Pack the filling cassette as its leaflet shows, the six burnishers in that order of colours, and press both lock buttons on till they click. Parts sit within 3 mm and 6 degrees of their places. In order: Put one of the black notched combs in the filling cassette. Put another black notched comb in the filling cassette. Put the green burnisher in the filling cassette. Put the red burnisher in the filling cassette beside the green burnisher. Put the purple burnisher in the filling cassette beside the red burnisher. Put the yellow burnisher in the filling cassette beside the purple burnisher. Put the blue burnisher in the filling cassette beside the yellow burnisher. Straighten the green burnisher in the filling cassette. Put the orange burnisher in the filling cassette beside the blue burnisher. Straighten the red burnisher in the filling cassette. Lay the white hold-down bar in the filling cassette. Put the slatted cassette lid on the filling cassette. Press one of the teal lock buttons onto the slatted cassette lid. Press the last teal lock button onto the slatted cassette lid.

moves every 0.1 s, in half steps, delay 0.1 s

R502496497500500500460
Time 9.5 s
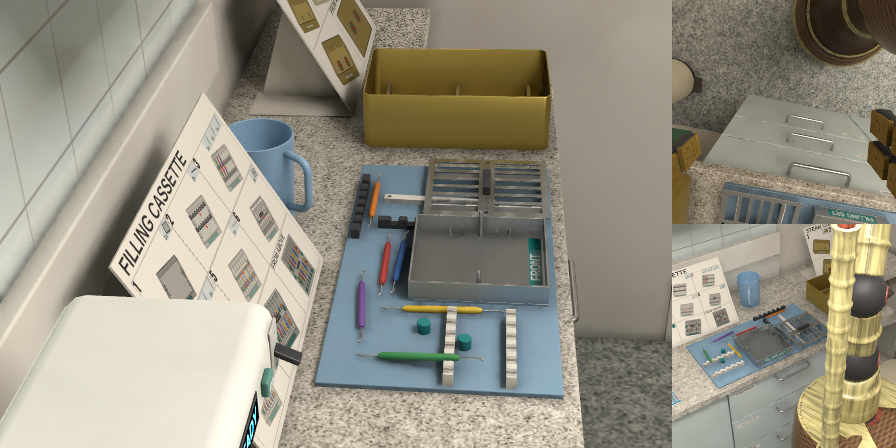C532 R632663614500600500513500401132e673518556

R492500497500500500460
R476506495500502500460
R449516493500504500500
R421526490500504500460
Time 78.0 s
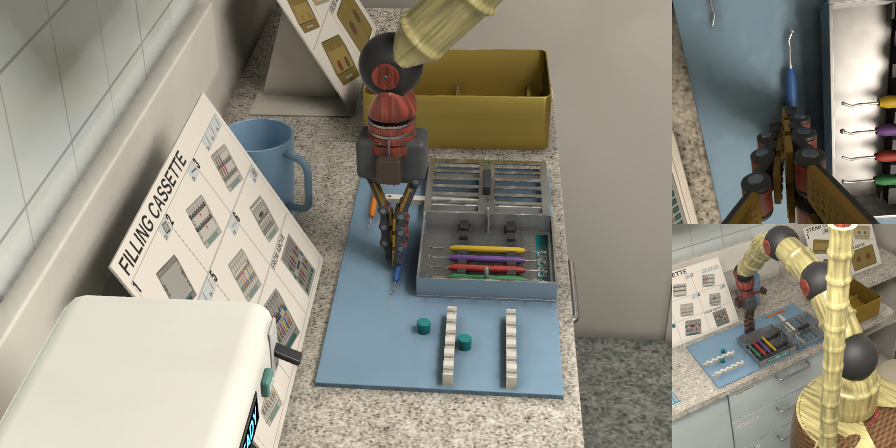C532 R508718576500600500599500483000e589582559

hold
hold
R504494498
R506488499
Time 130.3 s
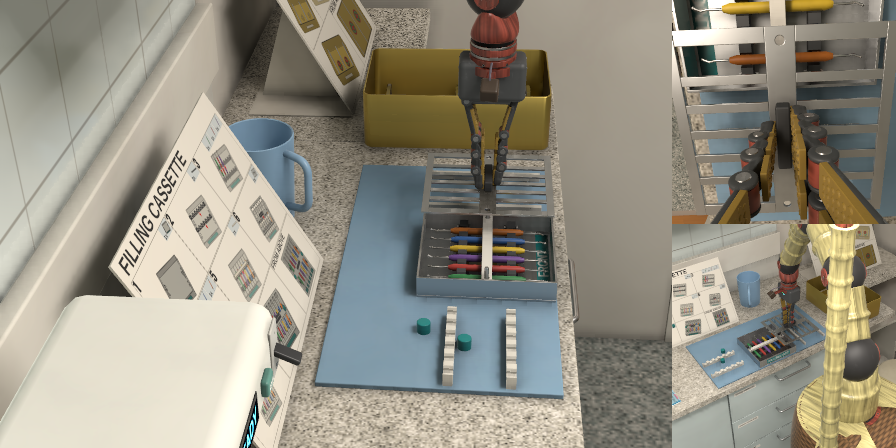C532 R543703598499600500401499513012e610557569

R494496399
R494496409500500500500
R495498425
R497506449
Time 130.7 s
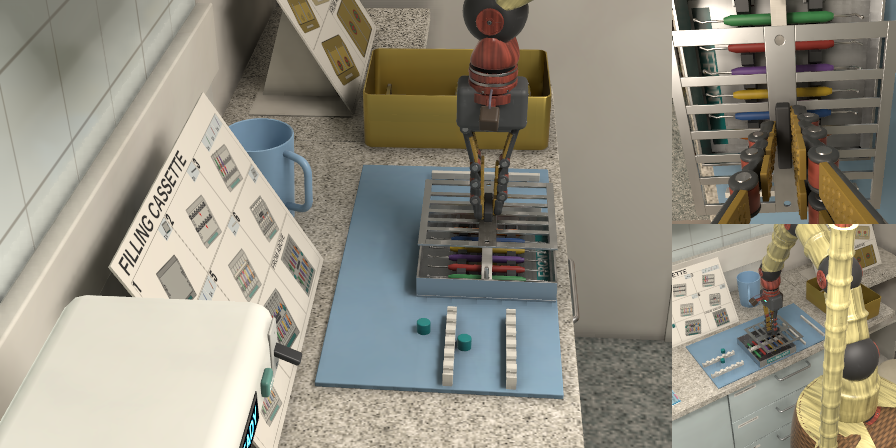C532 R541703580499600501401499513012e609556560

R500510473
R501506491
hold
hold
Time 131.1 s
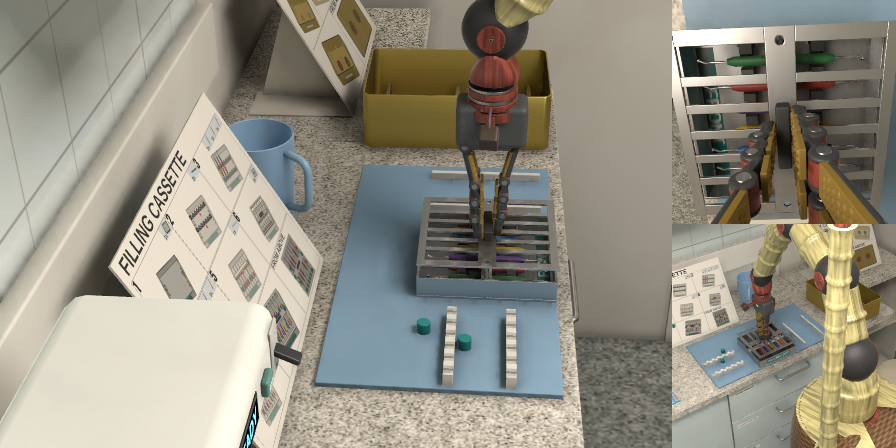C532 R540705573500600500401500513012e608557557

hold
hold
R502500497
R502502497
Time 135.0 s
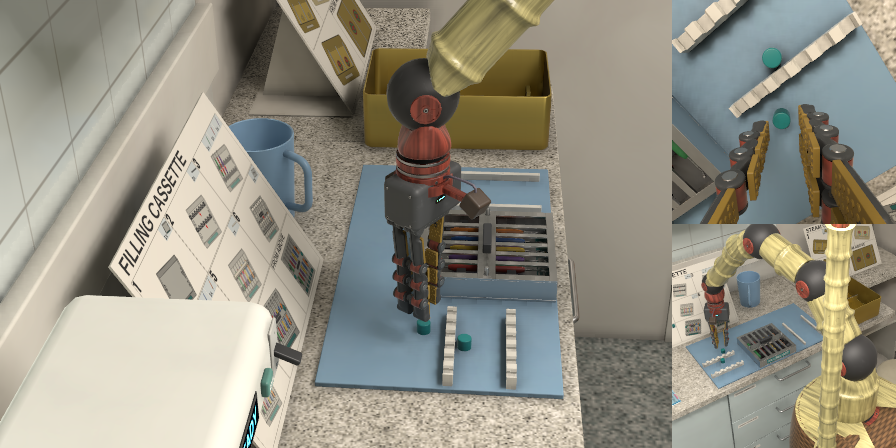C532 R516710535500600500433500426026e595569537

hold
hold
hold
hold
R503498502
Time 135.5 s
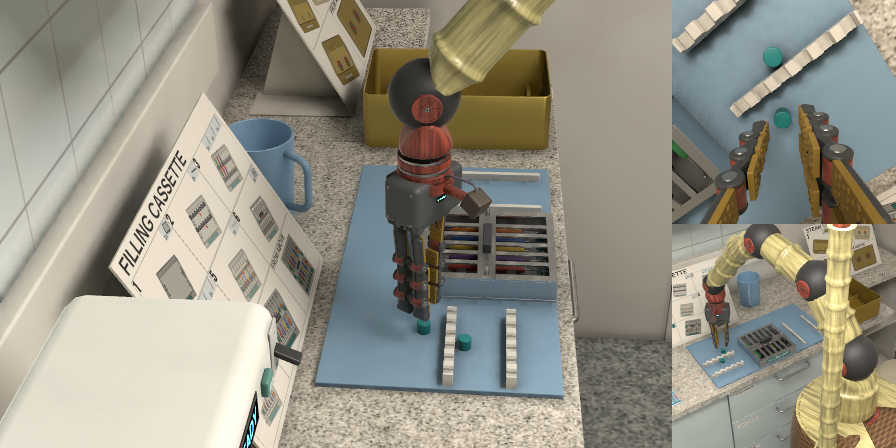C532 R516710536499600500433499426026e595569537

hold
R502496501
hold
R502496501
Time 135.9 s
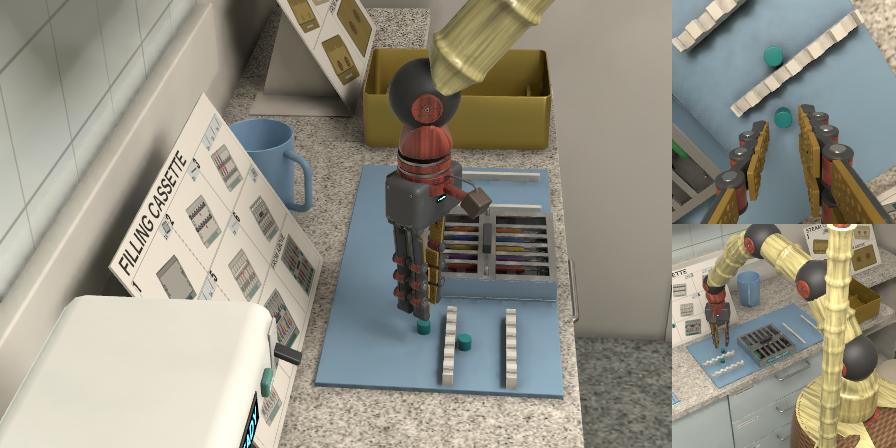C532 R516710536499600500433499426026e595569537

R503504502
R503516500
R503526500
R503532500
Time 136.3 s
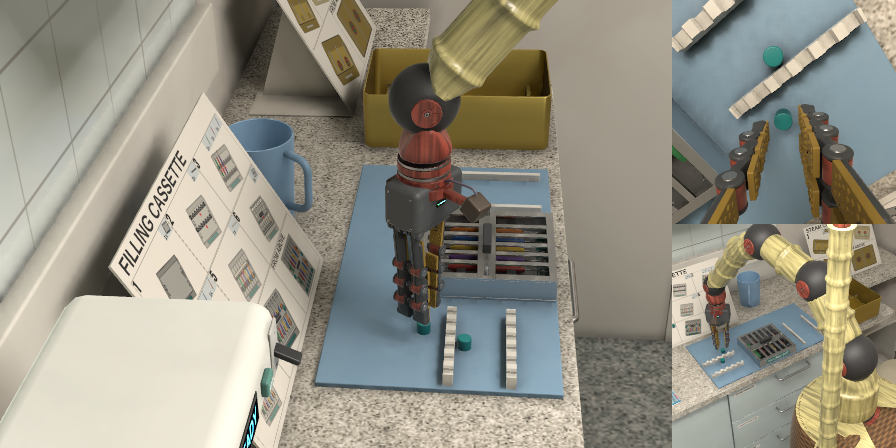C532 R516712536499600500433499426026e594571537

R502528501500500500500
R502520501
R504510501500500500474
hold
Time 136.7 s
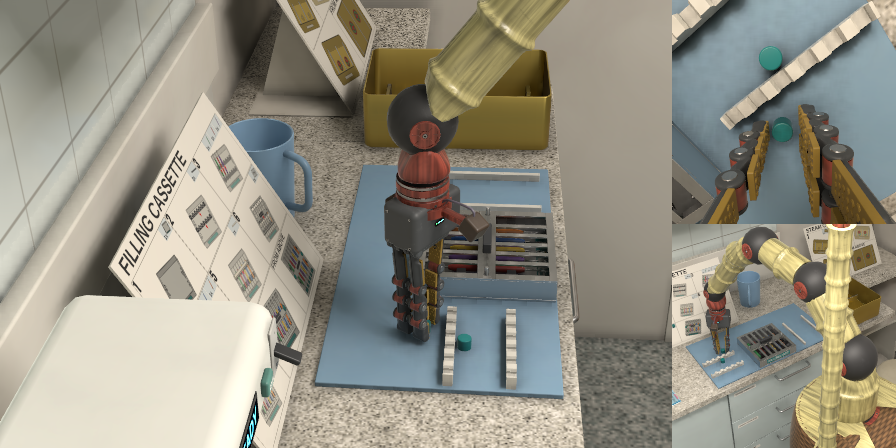C532 R516718536500600500433500426026e592575537

hold
hold
R500496500
hold
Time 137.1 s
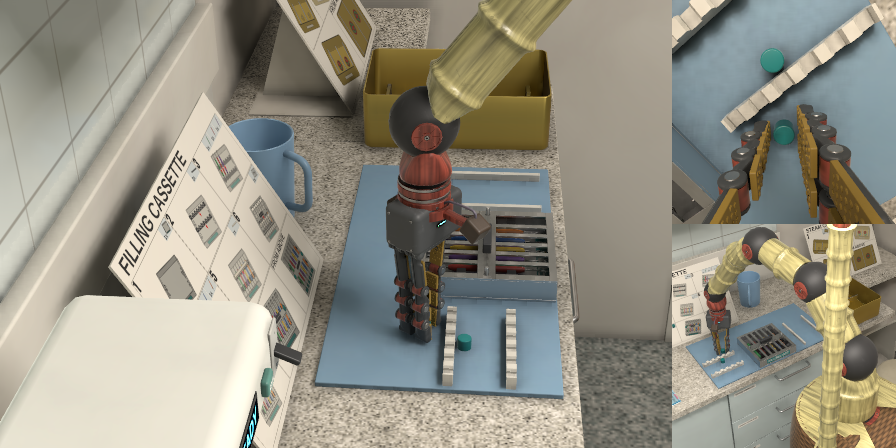C532 R516718536500600500433500426020e592575537

hold
hold
hold
hold
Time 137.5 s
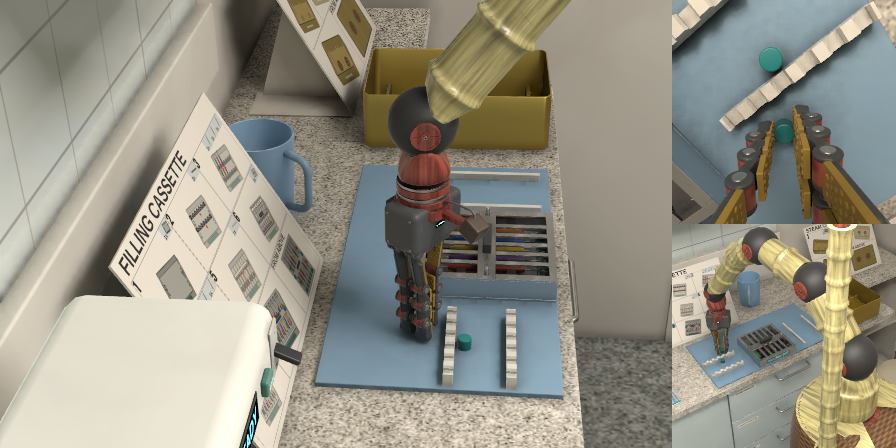C532 R516718536500600500433500426016e592575537

R503486502
R503464502
R510440510500490500500
R528422523500472500500
R551430542500456500500
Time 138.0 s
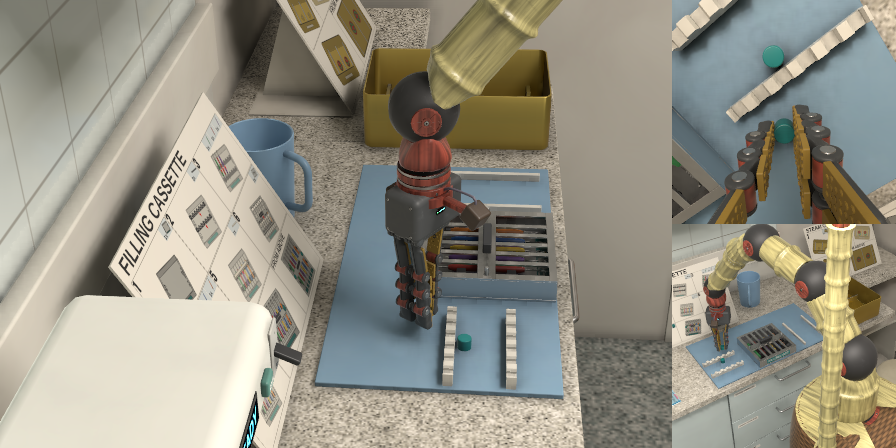C532 R516712537499600500435499424016e594571537

R572458562501446498500
R581488569500442497500
R575502567500444497500
R557506551501458498500
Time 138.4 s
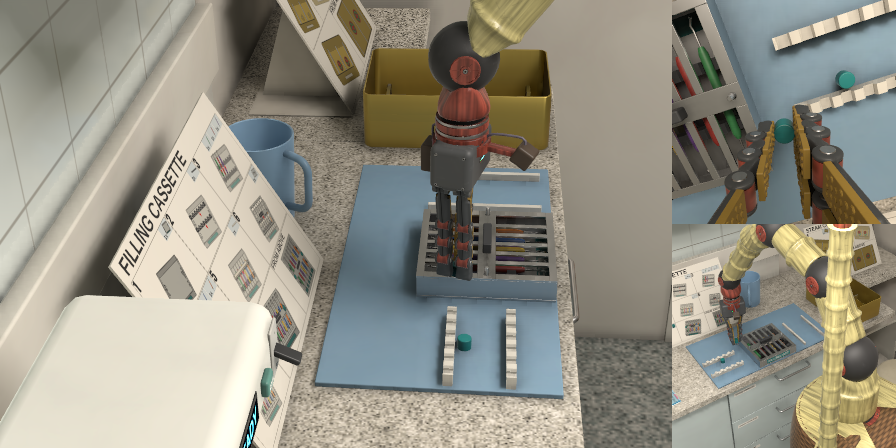C532 R530703547499600500466499406016e604558543

R535514530501476498500
R516512512501488498500
R509508501
hold
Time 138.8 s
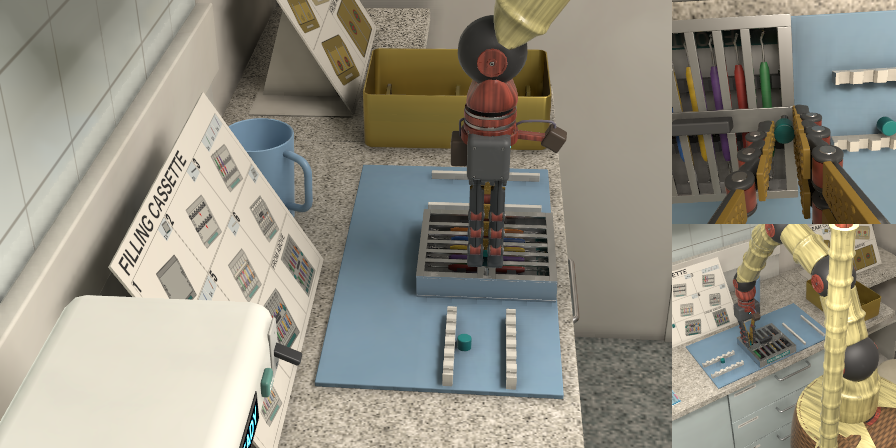C532 R538706555500600499487499401016e606557547

hold
R503494500
hold
hold
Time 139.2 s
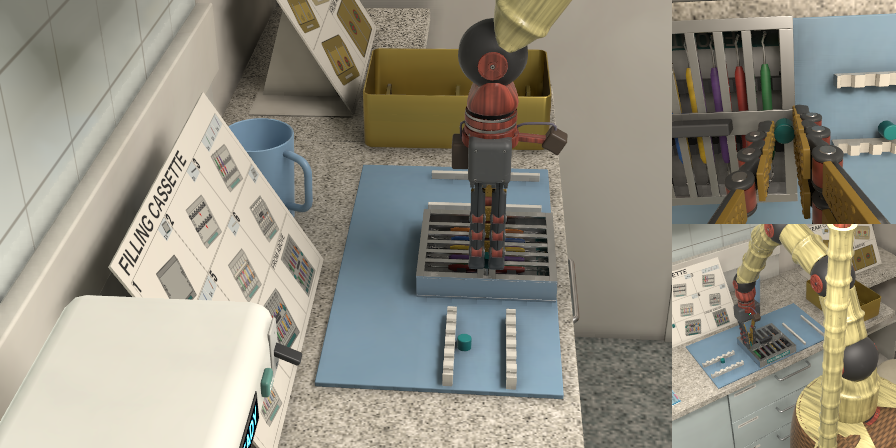C532 R538706555500600500487500401016e606557547

hold
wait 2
R503498500
R503502500
R503506500
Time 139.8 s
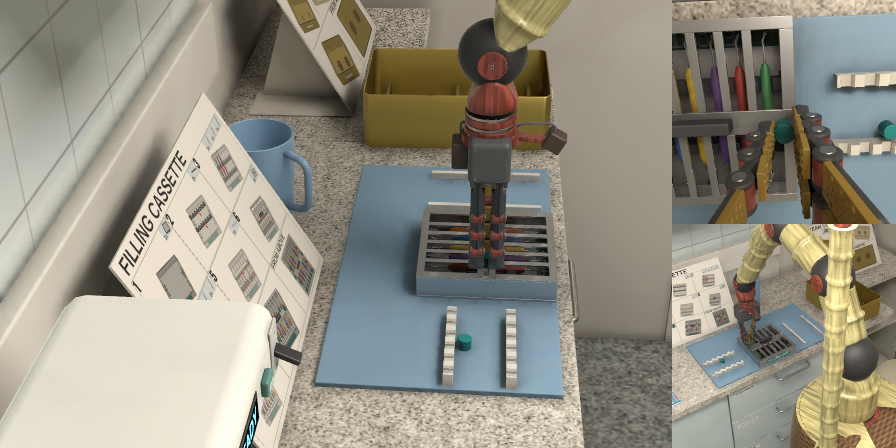C532 R538706555500600500487500401016e606557547

R501508498
R501506498
R503506500
R503506500
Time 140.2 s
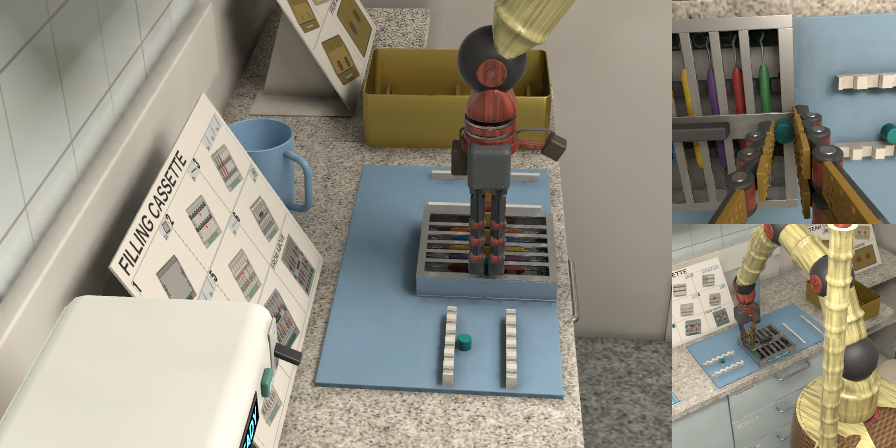C532 R538708555500600500487500401016e605559547

R503506500
R500506500
R501510498
R503514500
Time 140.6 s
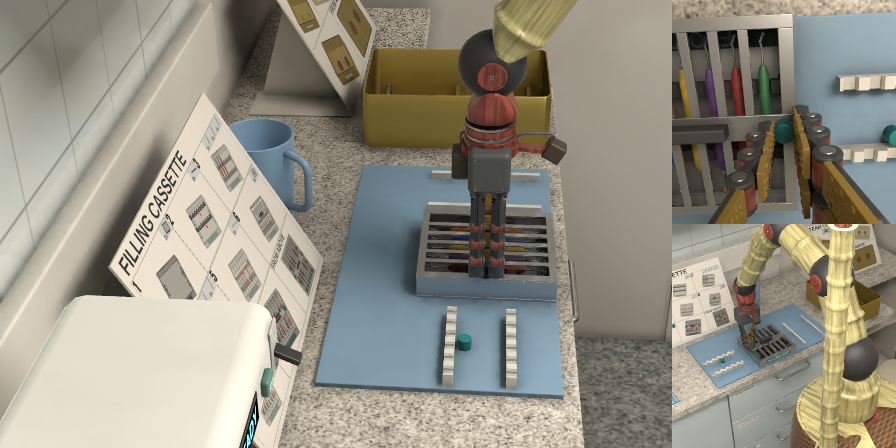C532 R538710555500600500487500401016e604559547

R501516498
R501518498
R500498500
hold
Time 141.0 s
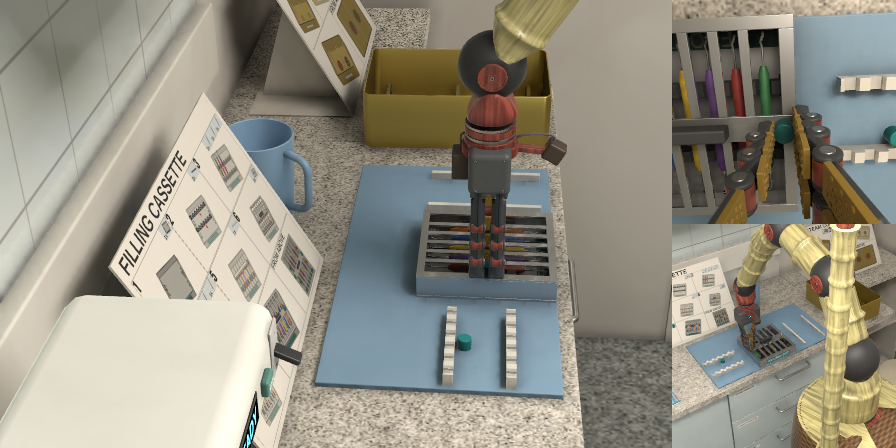C532 R538710555500600500487500401016e604560547

hold
hold
hold
hold
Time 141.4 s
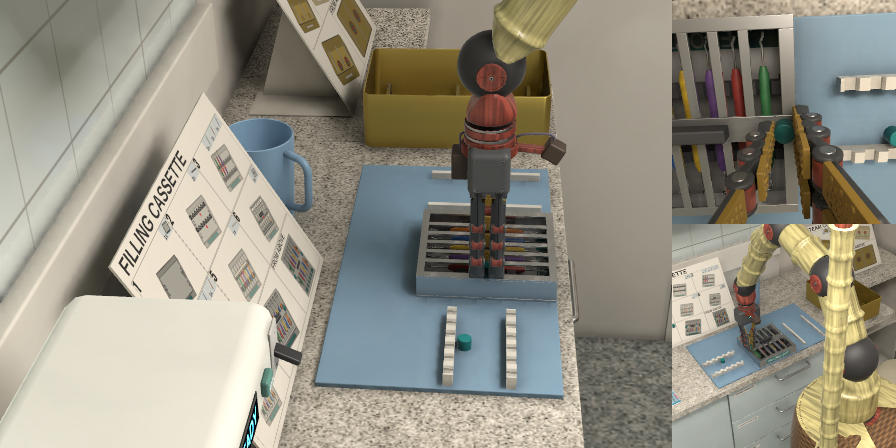C532 R538710555500600500487500401016e604560548

R503496500
hold
hold
hold
R503496500500500500510
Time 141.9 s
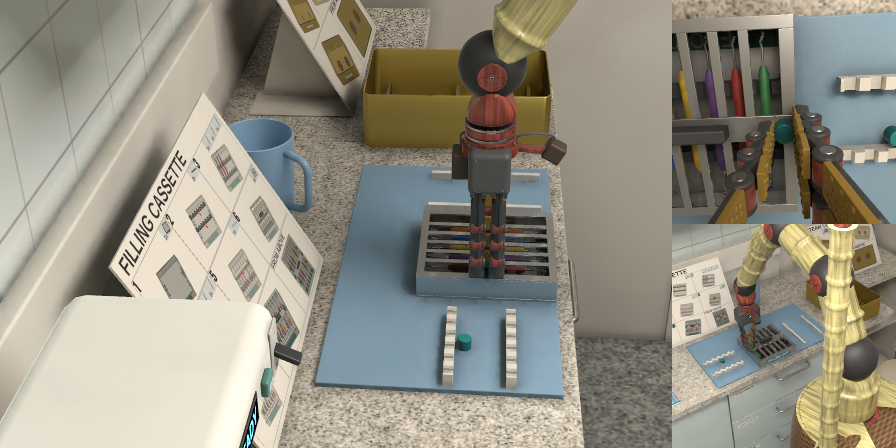C532 R538710555500600500487500401016e604559548

R503496500500500500507
hold
hold
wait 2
R501494498
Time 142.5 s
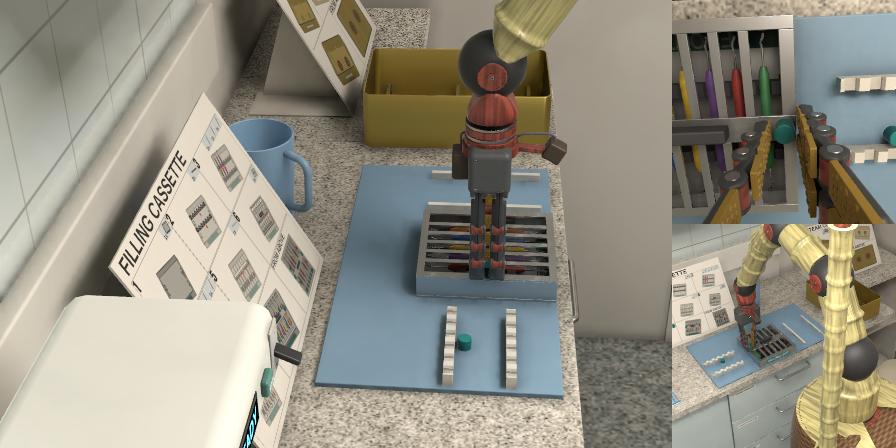C532 R538710555500600500487500401023e605559548

R500482500
R499468492502498501500
R491460461502488501500
R484466427500474500500
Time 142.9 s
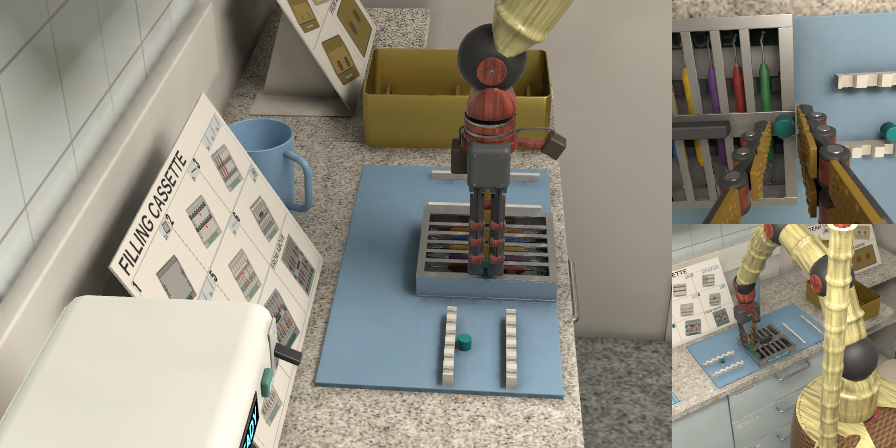C532 R537707554500600500488500401023e606557547

R477480405500464500500
R477496399500462500500
R480516412500464500500
R485528435499470502500
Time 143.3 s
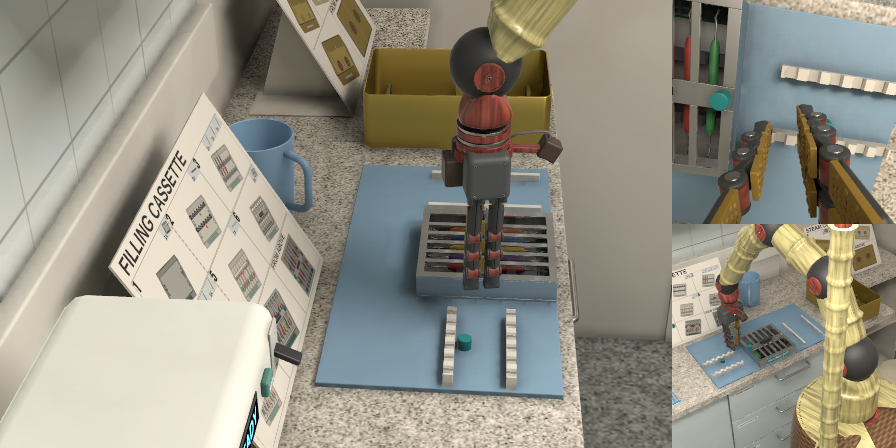C532 R533703537500600500510501401023e605557537

R493532465497482500500
R500524490
R503512502
R502500504499500502500
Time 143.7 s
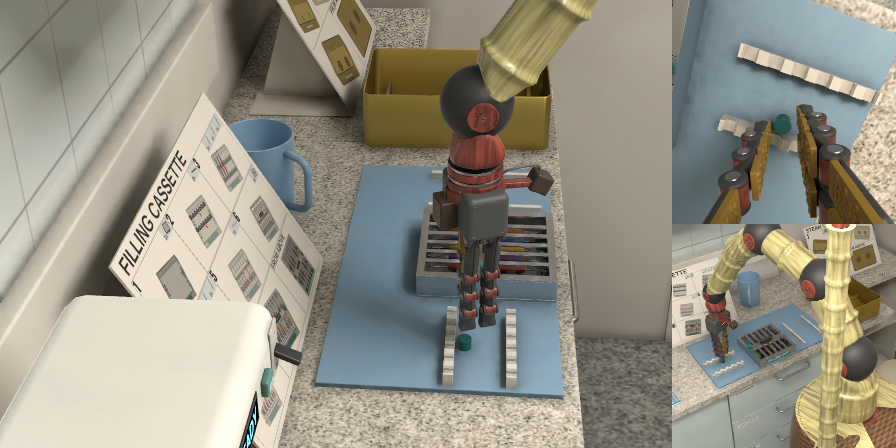C532 R530709527500600500525500403023e601562532

hold
hold
R502512501
R502528501
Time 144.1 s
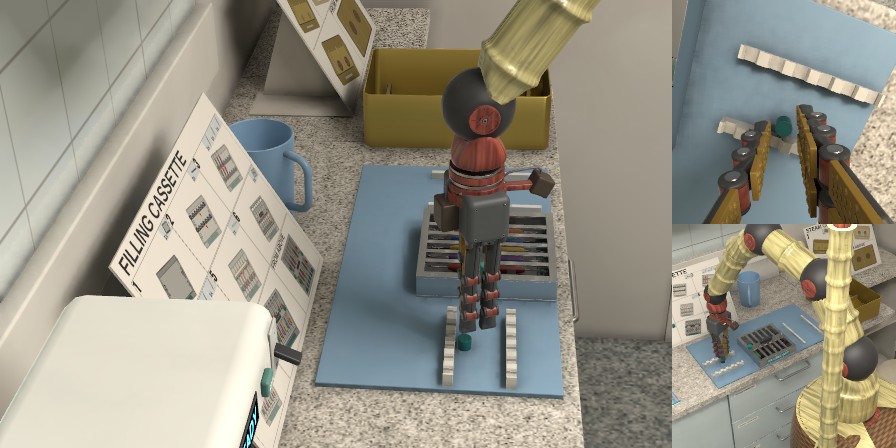C532 R530710527499600500525500403023e601563532

R502534501
R502528501
R500520500
R499514502
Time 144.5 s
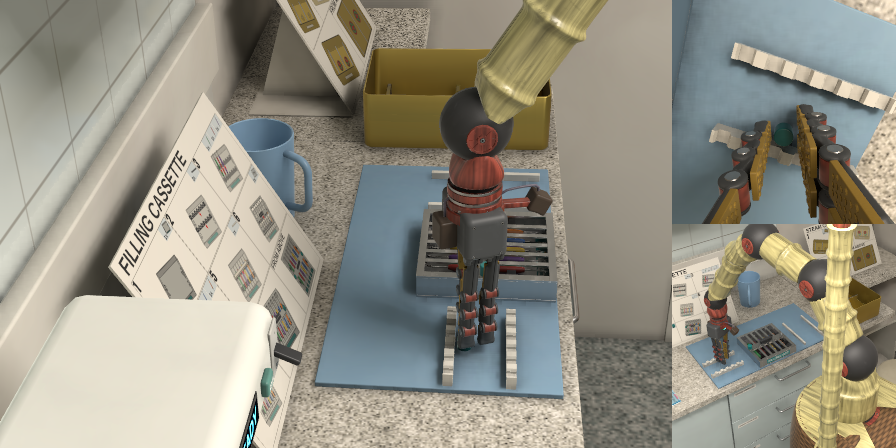C532 R530716527500600500525500403023e599567532

R497506500
hold
hold
R503496502500500500477
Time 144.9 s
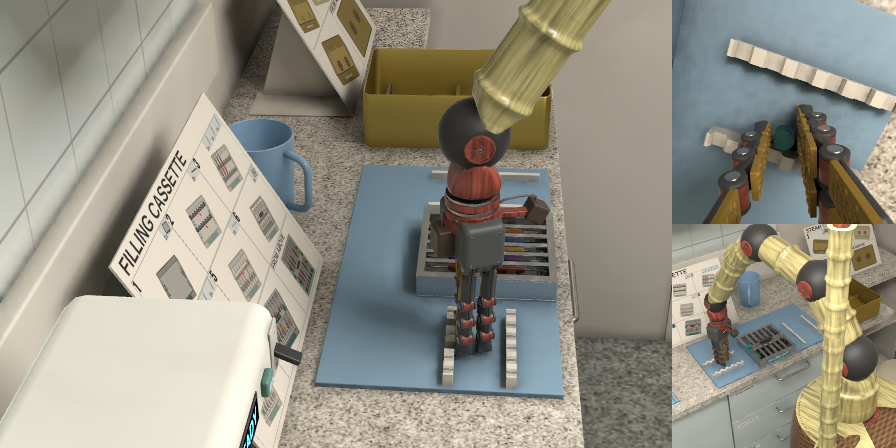C532 R529719527500600500525500403023e597569532

hold
hold
hold
hold
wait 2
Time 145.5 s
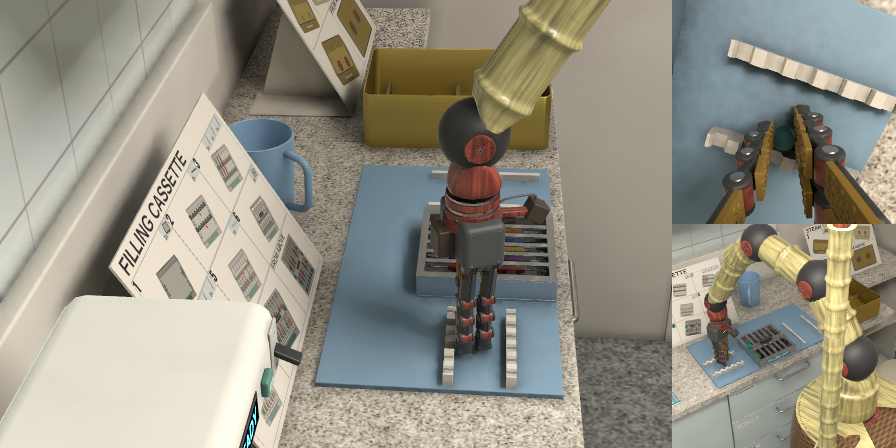C532 R530719527500600500525500403017e597569532

hold
hold
hold
R502476501
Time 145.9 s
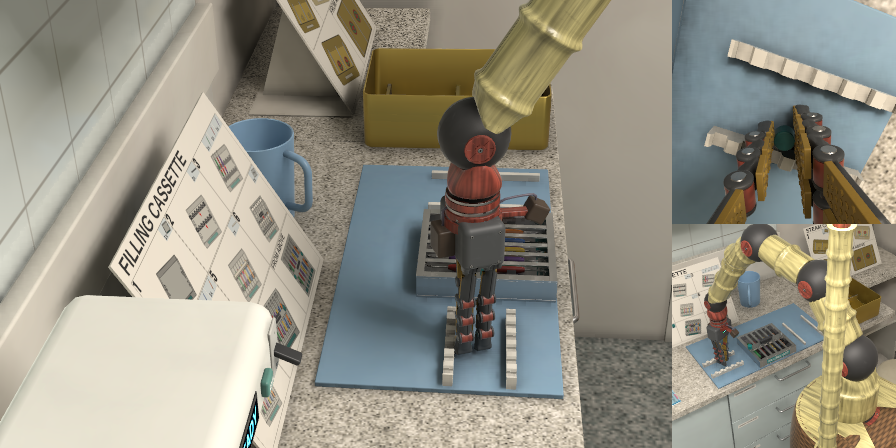C532 R530719527500600500525500403017e597569532

R502452504
R506428519
R511424540500502500500
R515442568500504500500
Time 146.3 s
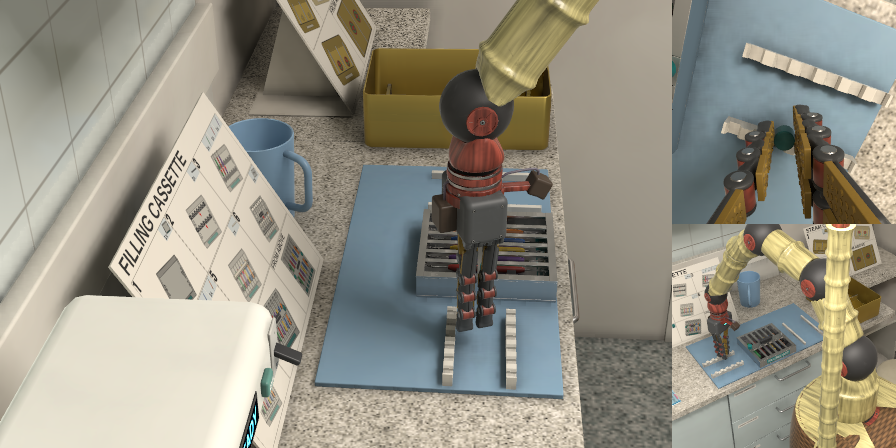C532 R530708530499600500525500403017e601563533

R522470590500506500500
R523492601501506498500
R522496602501506498500
R522496602
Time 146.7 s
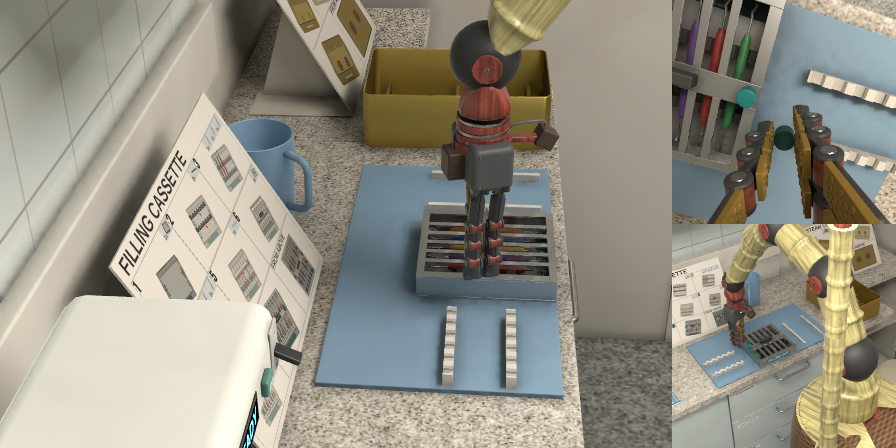C532 R535703551499600500520500402017e606556545

R523496601500504500500
R525496599502506501500
R526498598
R523498598503504500500
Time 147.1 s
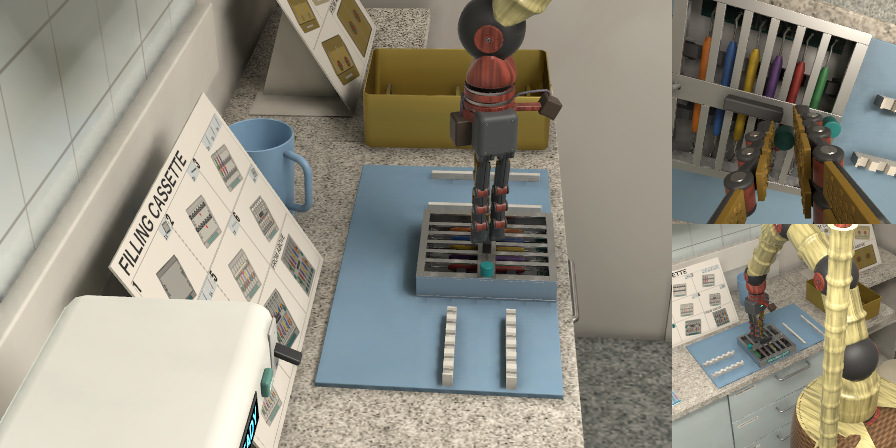C532 R539703569499600499517499401017e608556554

R521498597501506498500
R520500588
R519504573502504501500
R513510547
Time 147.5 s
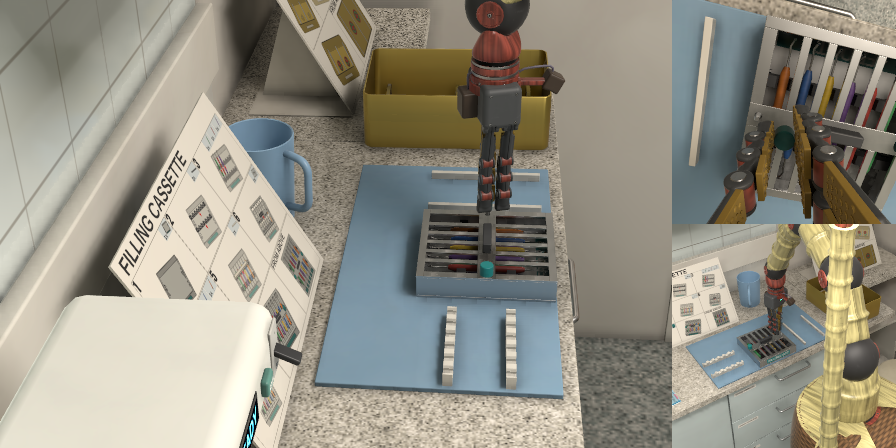C532 R543703589500600499514499401017e610556564

R509512521
R505508504
hold
hold
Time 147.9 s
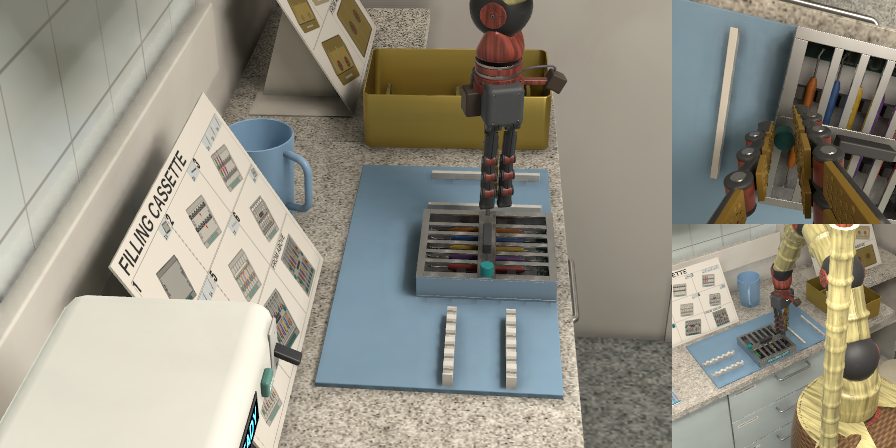C532 R544706594499600500513500401017e610558568

hold
hold
R501500498
R501502498
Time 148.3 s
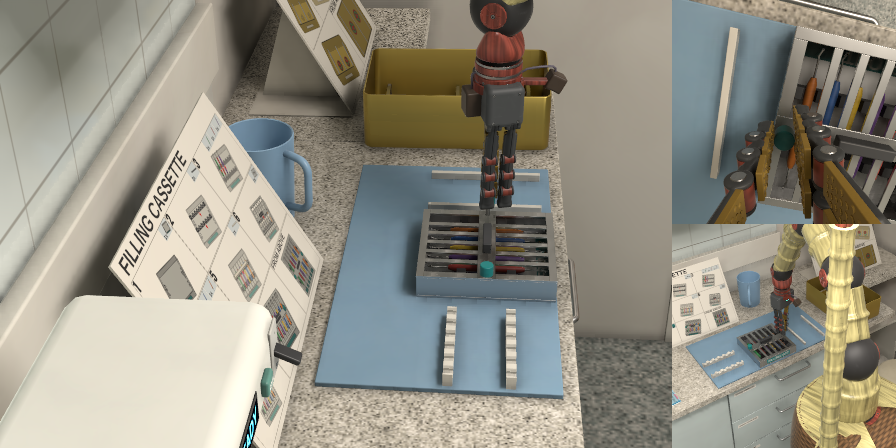C532 R545706594499600500513500401017e610558568

R501504498
R501506498
R502508497
R502506497
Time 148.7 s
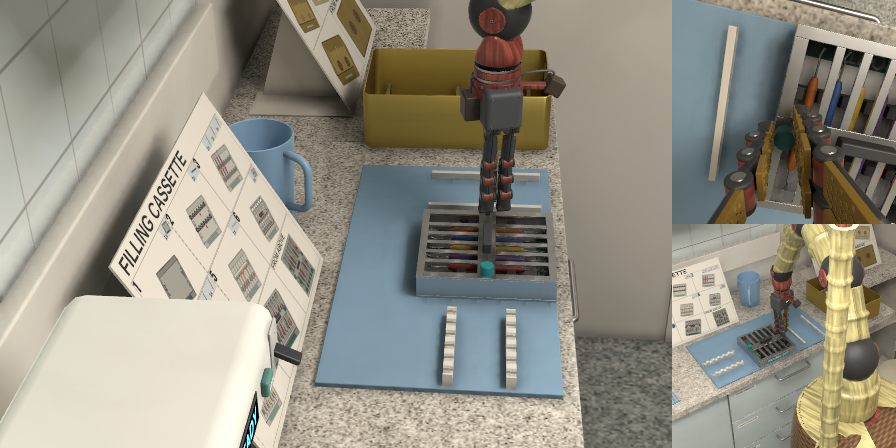C532 R544708594499600500513500401017e610559568

R503506500
R503506500
R501506498
R501508498
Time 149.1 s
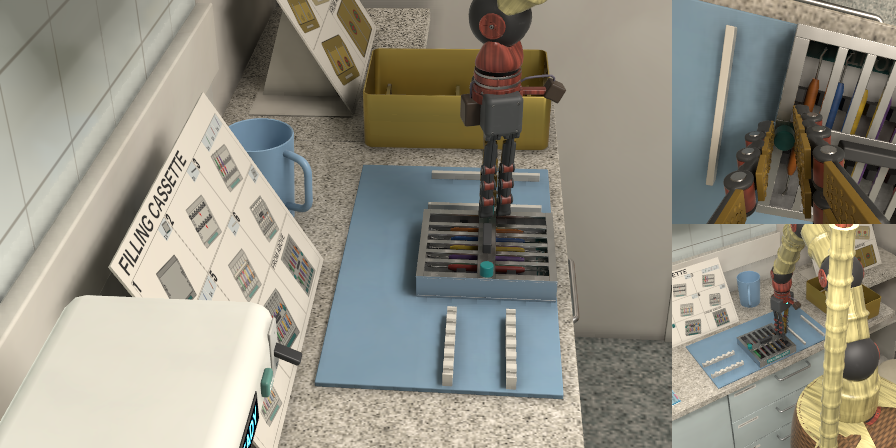C532 R544710594499600500513500401017e609561569

R501512498
R501516498
R501518498
R500498500
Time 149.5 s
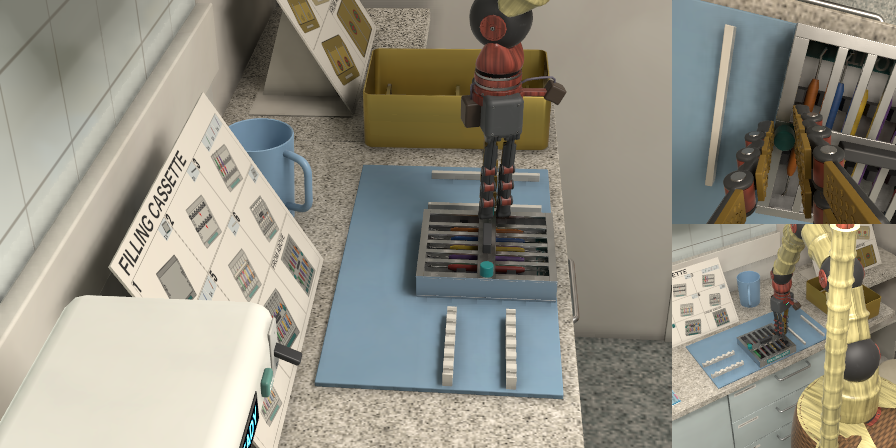C532 R544710594499600500513500401017e608562569

hold
R503494500
hold
hold
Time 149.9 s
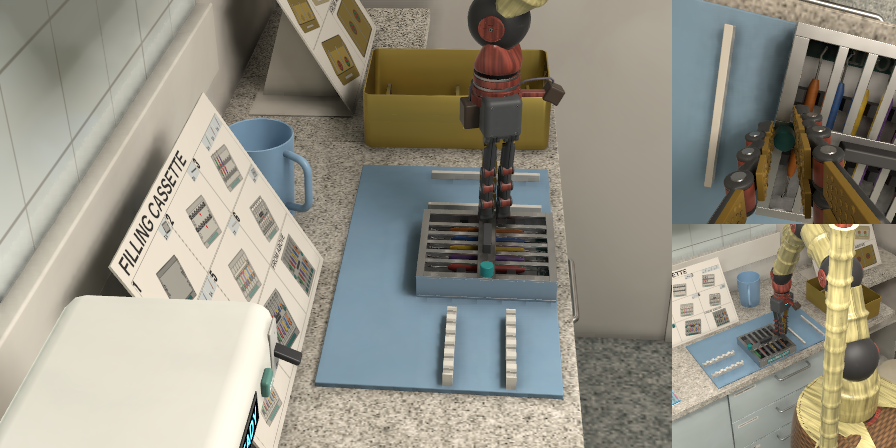C532 R544710594499600500513500401016e608561569

hold
R503494500500500500510
R503494500500500500506
hold
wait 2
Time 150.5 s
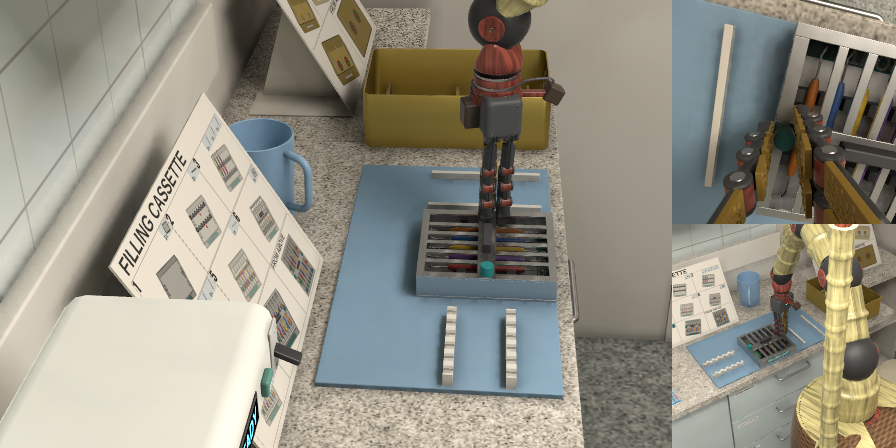C532 R544710594499600500513500401020e609561569

hold
hold
R502484497
R502466497501500498528
R503438492
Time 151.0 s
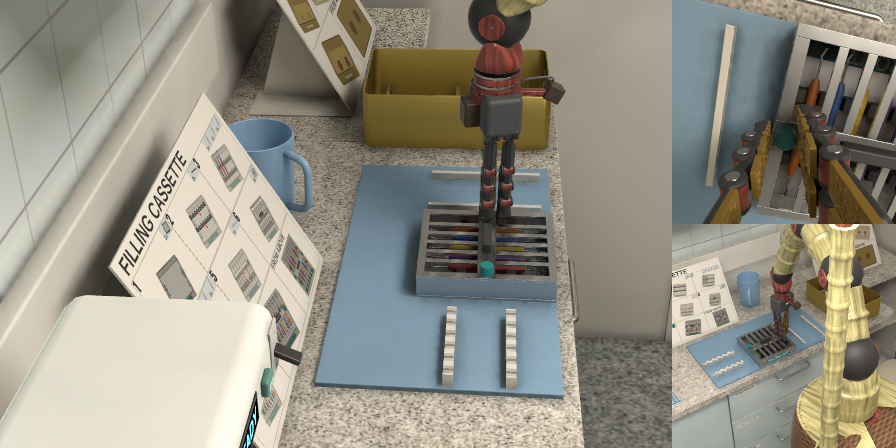C532 R544708594499600500513500401023e610559568

R507414483
R511404471
R513412462
R511436464
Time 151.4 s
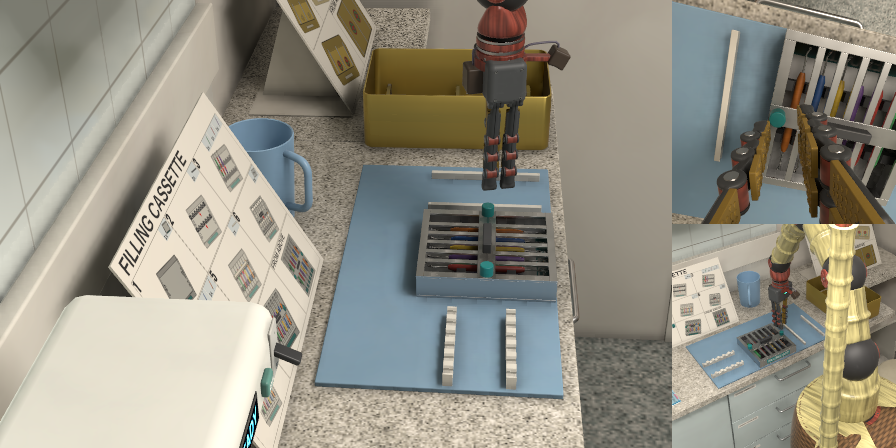C532 R545694591499600501513501401026e616550564

R508458476
R505480486
hold
hold
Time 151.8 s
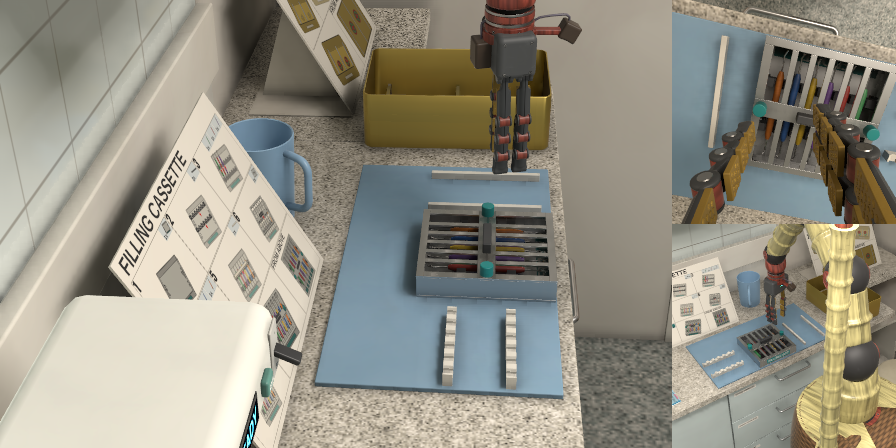C532 R547684585500600501513501401051e620544560

R503496500
hold
hold
hold
R504496495
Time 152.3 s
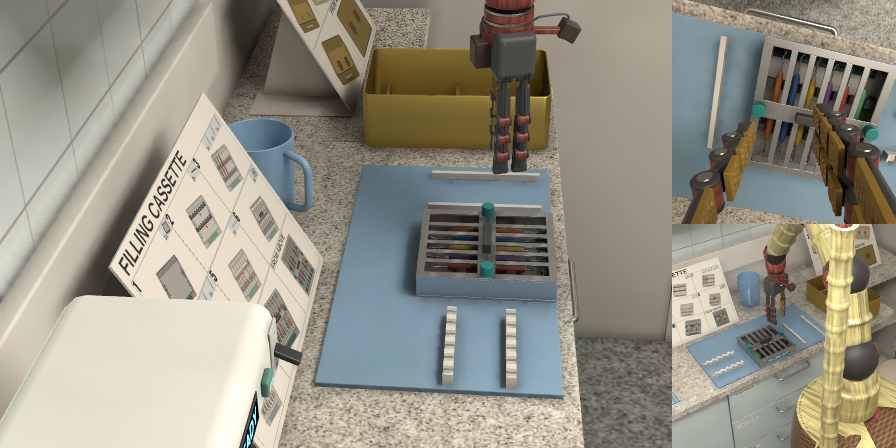C532 R547684585500600500513500401051e620544560

hold
hold
hold
R503496500
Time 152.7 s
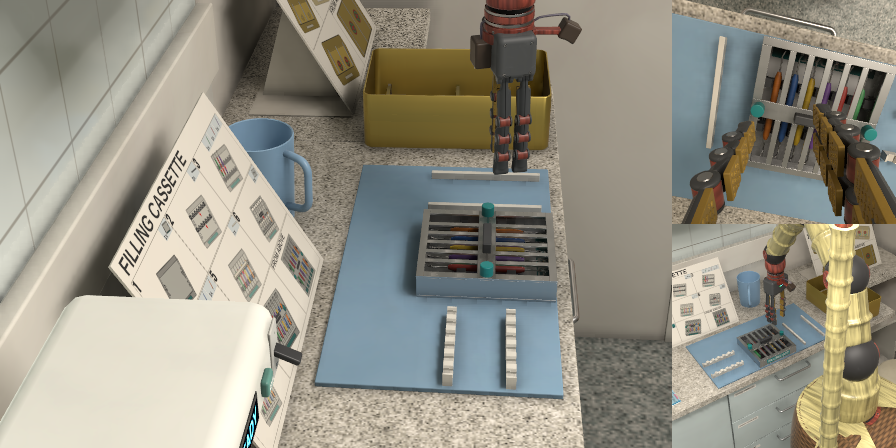C532 R547684585500600500513500401051e620544560

hold
hold
hold
hold
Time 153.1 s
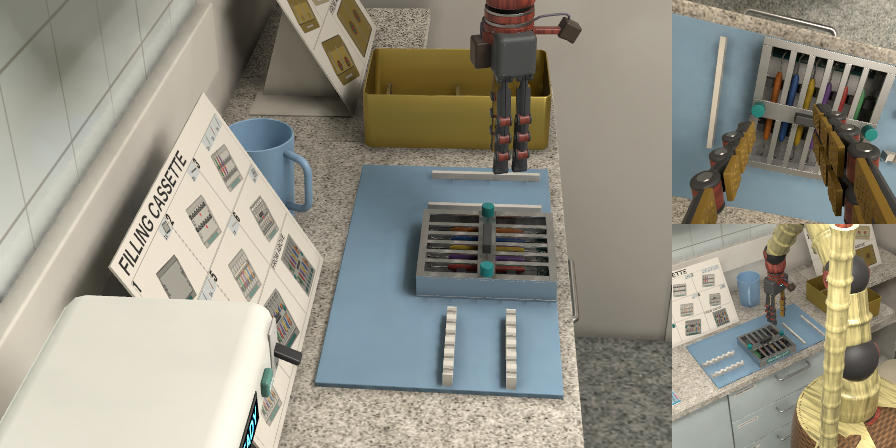C532 R547684585500600500513500401051e620544560

hold
hold
hold
hold
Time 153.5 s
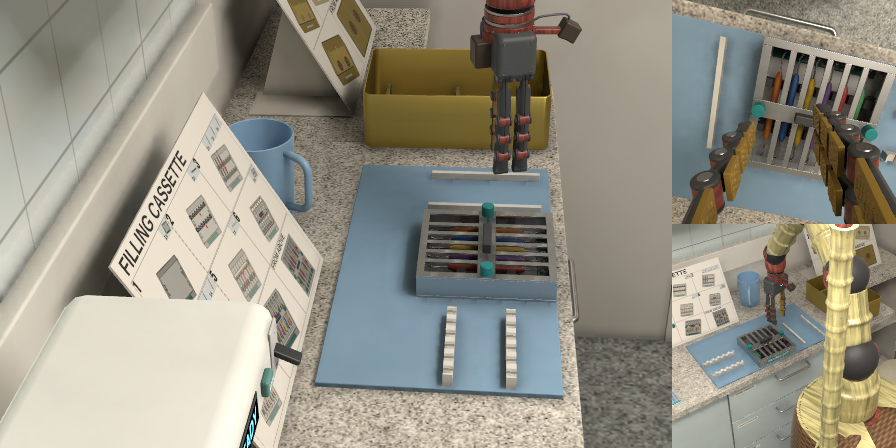C532 R547684585500600500513500401051e620544560

done
